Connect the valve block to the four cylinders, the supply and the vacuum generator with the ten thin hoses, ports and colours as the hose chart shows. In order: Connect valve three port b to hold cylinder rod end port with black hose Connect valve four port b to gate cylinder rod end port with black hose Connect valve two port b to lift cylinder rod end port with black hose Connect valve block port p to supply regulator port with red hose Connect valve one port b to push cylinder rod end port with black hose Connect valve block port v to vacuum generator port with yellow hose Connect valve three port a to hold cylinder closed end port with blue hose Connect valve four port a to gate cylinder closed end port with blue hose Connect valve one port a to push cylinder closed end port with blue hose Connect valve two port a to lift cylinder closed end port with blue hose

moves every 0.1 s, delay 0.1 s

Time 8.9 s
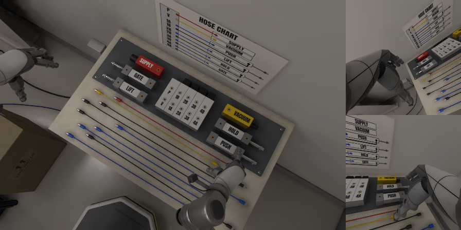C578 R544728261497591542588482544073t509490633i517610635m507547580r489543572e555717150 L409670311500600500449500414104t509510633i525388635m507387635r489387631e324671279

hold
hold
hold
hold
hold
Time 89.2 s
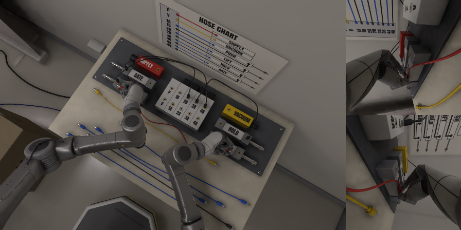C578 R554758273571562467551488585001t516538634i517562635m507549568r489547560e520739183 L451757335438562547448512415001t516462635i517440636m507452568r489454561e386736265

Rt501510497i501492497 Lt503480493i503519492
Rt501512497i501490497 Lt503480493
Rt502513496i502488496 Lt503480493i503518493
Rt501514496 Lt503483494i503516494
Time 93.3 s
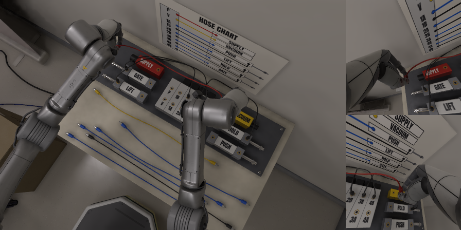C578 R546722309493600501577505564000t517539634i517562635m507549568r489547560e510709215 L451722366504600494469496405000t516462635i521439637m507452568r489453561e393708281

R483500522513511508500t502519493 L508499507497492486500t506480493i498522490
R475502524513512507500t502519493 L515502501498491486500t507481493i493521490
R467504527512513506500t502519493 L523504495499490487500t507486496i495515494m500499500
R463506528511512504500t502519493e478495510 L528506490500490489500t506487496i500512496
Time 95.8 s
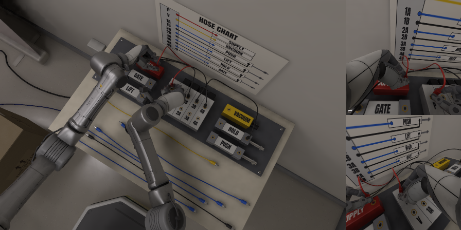C578 R500751335490576565599499516001t517538634i517563636m507549568r489547560e494724212 L484748357564575482473500404002t516462635i517439636m507451568r489453561e400728267

Lt505489497
L500499498t505489497
R501499498t501512497i502488496m500500501r500500501 L500500498t505486496i502514496m500501501
R501501497t502517495i503483494 L500501497t506481494i503519493
R500503496t502517494 L500503497t506481494
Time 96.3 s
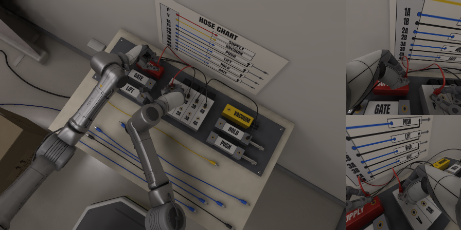C578 R500751335490576565599499516001t517539634i517563636m507549568r489547560e494724212 L484748357564575482472500404001t516462635i517438636m507451568r489453561e400728267

R500504497t502517494i503482493m499500500 L500503498t506481493m500500499
R500504498t502517494r500500499 L500503498t505481493
R500504498t502517494m500500499 L500504498t506481493i504520492
R500504498t502517494 L500505498t506477492i505524490
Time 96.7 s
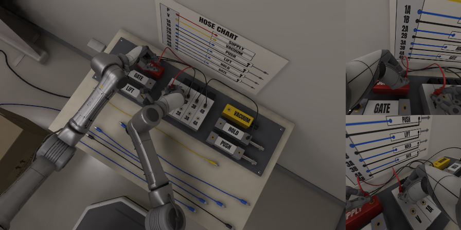C578 R500754335491576565599499516000t517539634i517563636m507549568r489547561e494725211 L484749357564575482472500404000t516462635i517439636m507452568r489453561e400728266

R500504498t502517494 L500506498t506474489i504527487
R501504499t502519493i504480492 L500507498t507470487i506530485
Rt503523491i505476490 Lt507467485i507533483
R500503499t503526489i505473487 Lt507464483i507536480
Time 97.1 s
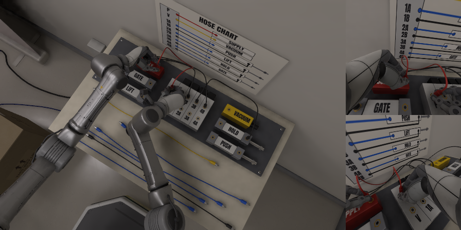C578 R500755335491575565599499516000t517539634i518562636m507549568r489547560e493725211 L484750357564575482472501404000t517461634i518439636m507452567r489453561e400729266

Rt504530487i506470485 Lt505463482i508537480
Rt504533485i507467483 Lt505463482
Rt504535483i507465481 Lt505463482
Rt505535483 L500502498t505463482
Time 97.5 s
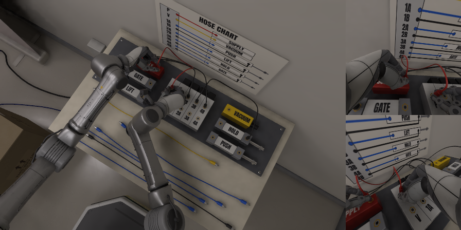C578 R500755335491575565599499516000t517540634i517562635m507549567r489547560e493725211 L484750357564575482472501404000t517461634i517439636m507452567r489453561e400729266

Rt504535483 L500497498t505463482
Rt505534483 L501495499t505463482
Rt505534483 L501495500t505464483
Rt505534483 L500496500t504465483i507535481
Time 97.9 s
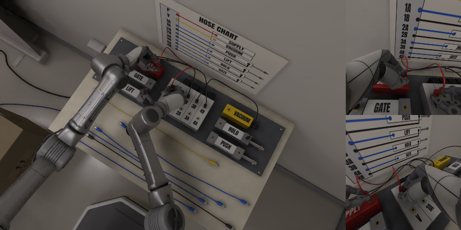C578 R500755335490575565599499516000t517540634i518562636m507549567r489547560e493726211 L484750357564575482472500404000t517461634i517439636m507452567r489453561e400728266

R501501498t505534483 L500497500t505463482i508537480
Rt505534483 L500499499t505463482
Rt505534483 L500501499t505463482
Rt505534483 L500504499t505463482i508536480
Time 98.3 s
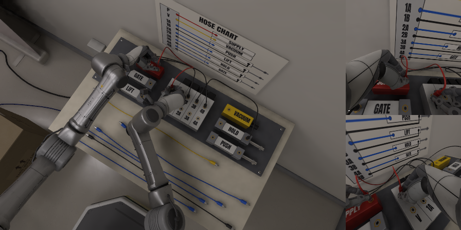C578 R500755335490575565599499516000t517540634i518562636m507549567r489547560e493725211 L484750357564575482472500404000t517461634i517439636m507452567r489453561e401728267

Rt505534483 L500505499t504470488i506530486m500499500r500500499
Rt505534483 L500506499t504468486i507532484
Rt505534483 Lt504464483i507536481
Rt505534483 Lt505462482i508538479
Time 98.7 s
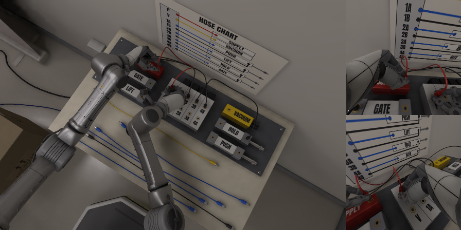C578 R500755335491575565599499516000t517540634i518562636m507549567r489547560e493725211 L484750357564575482472501404000t517461634i517439636m507451567r489453560e401728267

Rt505534483 Lt505463482
Rt505534483 Lt505463482
Rt505534483 L500502498t505463482
Rt505534483 L500497498t505463482
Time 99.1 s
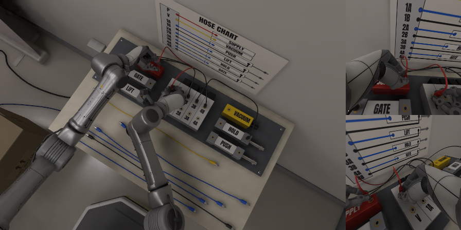C578 R500755335491575565599499516000t517540634i518562636m507549567r489547560e493725211 L484750357564575482472500404000t517461634i517439636m507451567r489454560e401728267

Rt505534483 L500495497t505463482
Rt505534483 L499495495t504466484i507535482
Rt505534483 L499496494t505463482i508537479
Rt505534483 L500498496t505462482i508538479
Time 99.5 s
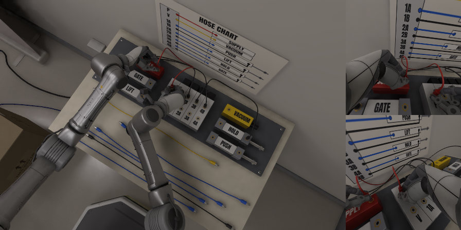C578 R500755335490575565599499516000t517540634i518562636m507549567r489547560e493725211 L484750357564575482473500404000t517461634i517439636m507451567r489454560e400729266

Rt505534483 L500500497t505462482
Rt505534483 L500502497t505462481
Rt505534483 L500505497t505463482
Rt505534484 L500506498t505463482
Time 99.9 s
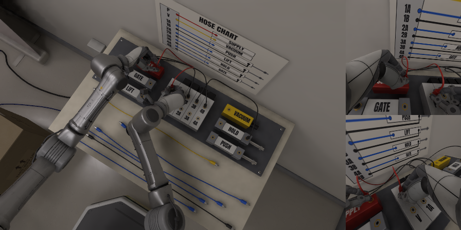C578 R500755335490575565599499516000t517540634i518562636m507549567r489547560e493725211 L484750356564575483473501404000t517461634i517439636m507451567r489454560e400729266

Rt505534484 L500507498t505463482
Rt505534483 Lt505463482
Rt505534483 Lt505463482
Rt505534483 Lt505463482
Rt505534483 Lt505463482
Rt505534483 L500502497t505463482
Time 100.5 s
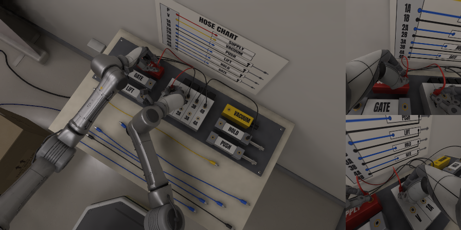C578 R500755335490575565599499516000t517540634i518562636m507549567r489547560e493725211 L484750356564575483473501404000t517461635i517439636m507451567r489454560e400729266

Rt505534484 L500498497t505463482
Rt505534484 L499496498t505463482
Rt505534483 L499495500t505463482
Rt505534483 L499496500t505463482
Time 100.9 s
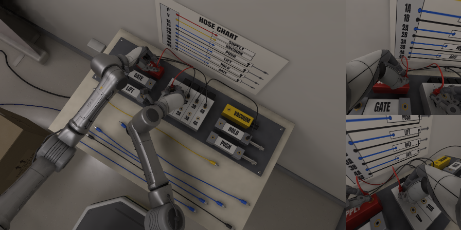C578 R500755335490575565599499516000t517540634i518562636m507549567r489547560e493726211 L484750357564575482473500404000t517461635i517439636m507451567r489454560e400729266

Rt505534483 L499498499t505463482
Rt505534484 L499500499t505463481
Rt505534484 L499503498t505463481
Rt505534484 L499505498t504467485i507534483
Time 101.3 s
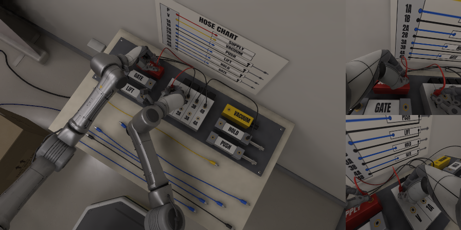C578 R500755335490575565599499516000t517540634i518562636m507549567r489547560e493725211 L484750357564575482473501404000t517461634i517439636m507451567r489454560e400729266

Rt505534484 L500506498t504470487i506531485
Rt505534483 L500507498t504466484i507535482
Rt505534483 Lt505463482i508538479
Rt505534484 Lt505463482
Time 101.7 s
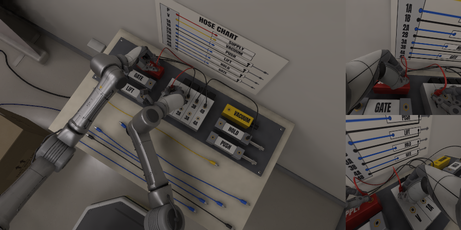C578 R500755335490575565599499516000t517540634i518562636m507549567r489547560e493725211 L484750357564575482473501404000t517461634i517439636m507451567r489454560e400729266

Rt505534484 Lt505463482
Rt505534484 Lt505463482
Rt505534484 L500502498t505463482
Rt505534484 L500497498t505463482
Rt505534483 L502496498t505463482
Rt505534483 L504495497t504466484i507535482
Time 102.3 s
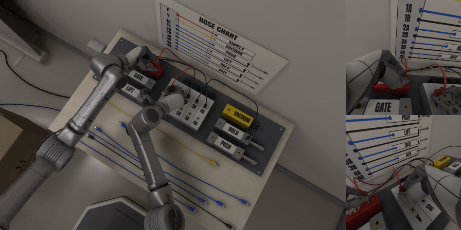C578 R500755335490575565599499516000t517540634i518562636m507549567r489547560e493725211 L484750357564575482473500404000t517461634i517439636m507451567r489454560e400729266

Rt505534483 L504496497t505463482i508538479
Rt505534484 L502498497t505463482
Rt505534484 L501500498t505463482
Rt505534484 L500502498t505463482
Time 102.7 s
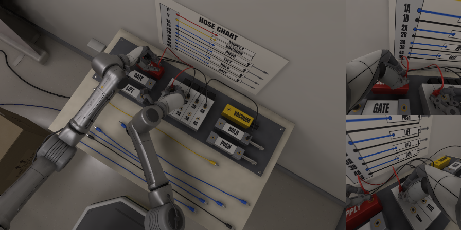C578 R500755335490575565599499516000t517540634i518562636m507549567r489547560e493725211 L485750357564575482473500404000t517461634i517439636m507451567r489454560e401728266

Rt506534484 L500504498t504467485i507534483
Rt506534484 L500506498t503475490i505527488m500500499
Rt506534484 L500507498t503473489i505528487
Rt506534483 Lt504470487i506532485m500501500
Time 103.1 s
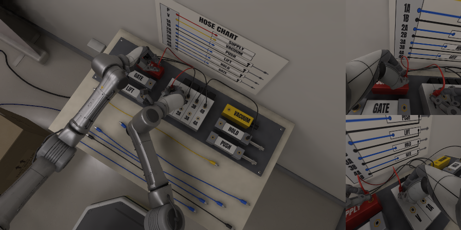C578 R500755335491575565599499516000t517540634i518562636m507549567r489547560e493725211 L485750357564575482472501404000t517461634i517439636m507451567r489454560e401728266

Rt506534483 Lt504466485i506535482
Rt506534483 Lt505463482i507538479
Rt506534484 Lt505463482i507539479
Rt506534484 L501502498t505463482
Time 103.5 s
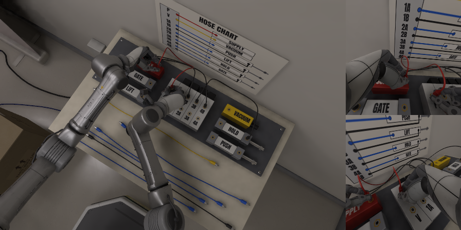C578 R500755335491575565599499516000t517540634i518562636m507549567r489547560e493725211 L485750357564575482472501404000t517461634i518439636m507452567r489454560e401728266

Rt506534484 L501497498t505463482
Rt506534484 L501495499t505463482
Rt506534483 L501495500t505466484i507536481
Rt506534483 L501496500t505463482i507538479
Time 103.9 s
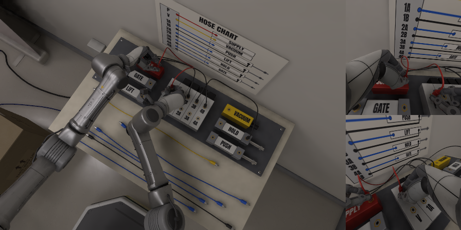C578 R500755335490575565599499516000t517540634i518562636m507549567r489547560e493725211 L485750357563575482473500404000t517461635i518439636m507452567r489454560e401728266

Rt506534484 L501497499t505462481i508538479
Rt506534484 L501500499t505462482
Rt506534484 L501502499t505462482
Rt506534483 L500504498t505462482
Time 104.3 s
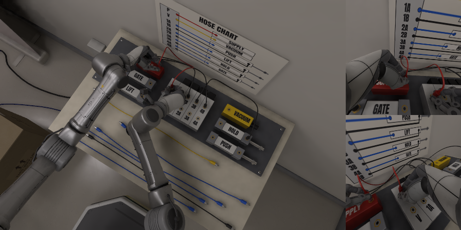C578 R500755335490575565599499516000t517540634i518562636m507549567r489547560e493725211 L485750357563575482472500404000t517461635i517439636m507452567r489454560e401728266

Rt506534484 L500506498t505462481
Rt506534484 Lt505463482
Rt506534484 Lt505463482
Rt506534484 L501506499t505463482
